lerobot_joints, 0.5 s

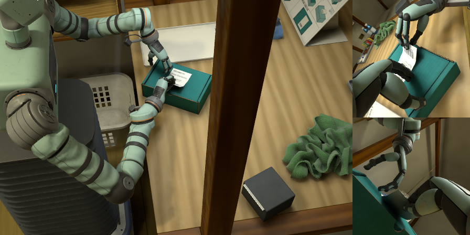R joints 40 26 -69 97 -63 -30 115, 453 102 902, 58 61 -54, 30 46 84, 0, tips 12 34 104, 14 42 105, 4 43 104. L joints 21 33 -12 119 81 -111 29, 420 200 889, -9 10 -99, -73 68 13, 49, tips 13 -9 104, 18 -70 105, 3 -70 105. Torso joints 274. Base. Camera 309 -953 2082, 9 60 -79, 99 -17 -1
{"right_j1.pos": 39.9, "right_j2.pos": 26.0, "right_j3.pos": -68.7, "right_j4.pos": 97.2, "right_j5.pos": -63.2, "right_j6.pos": -29.6, "right_j7.pos": 114.6, "right_grip.pos": 0, "right_thumb_x.pos": 11.8, "right_thumb_y.pos": 33.9, "right_thumb_z.pos": 104.0, "right_index_x.pos": 14.3, "right_index_y.pos": 41.6, "right_index_z.pos": 104.6, "right_middle_x.pos": 4.4, "right_middle_y.pos": 42.6, "right_middle_z.pos": 104.1, "left_j1.pos": 20.5, "left_j2.pos": 33.0, "left_j3.pos": -12.1, "left_j4.pos": 119.2, "left_j5.pos": 81.1, "left_j6.pos": -111.2, "left_j7.pos": 29.2, "left_grip.pos": 60, "left_thumb_x.pos": 12.8, "left_thumb_y.pos": -8.9, "left_thumb_z.pos": 104.5, "left_index_x.pos": 17.8, "left_index_y.pos": -70.3, "left_index_z.pos": 105.2, "left_middle_x.pos": 3.2, "left_middle_y.pos": -70.0, "left_middle_z.pos": 105.4, "t1.pos": 274.0, "forward.pos": 0.0, "left.pos": 0.0, "turn_left.pos": 0.0}

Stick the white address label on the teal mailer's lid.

{"right_j1.pos": 40.3, "right_j2.pos": 25.9, "right_j3.pos": -68.6, "right_j4.pos": 97.2, "right_j5.pos": -62.1, "right_j6.pos": -29.6, "right_j7.pos": 113.8, "right_grip.pos": 0, "right_thumb_x.pos": 15.5, "right_thumb_y.pos": 52.3, "right_thumb_z.pos": 96.1, "right_index_x.pos": 16.3, "right_index_y.pos": 29.6, "right_index_z.pos": 99.6, "right_middle_x.pos": 4.3, "right_middle_y.pos": 38.7, "right_middle_z.pos": 102.3, "left_j1.pos": 19.4, "left_j2.pos": 32.3, "left_j3.pos": -12.1, "left_j4.pos": 118.4, "left_j5.pos": 80.2, "left_j6.pos": -110.4, "left_j7.pos": 27.6, "left_grip.pos": 60, "left_thumb_x.pos": 12.9, "left_thumb_y.pos": -8.5, "left_thumb_z.pos": 104.0, "left_index_x.pos": 17.9, "left_index_y.pos": -70.2, "left_index_z.pos": 105.3, "left_middle_x.pos": 3.4, "left_middle_y.pos": -70.2, "left_middle_z.pos": 106.1, "t1.pos": 273.9, "forward.pos": -0.1, "left.pos": 0.0, "turn_left.pos": 0.0}
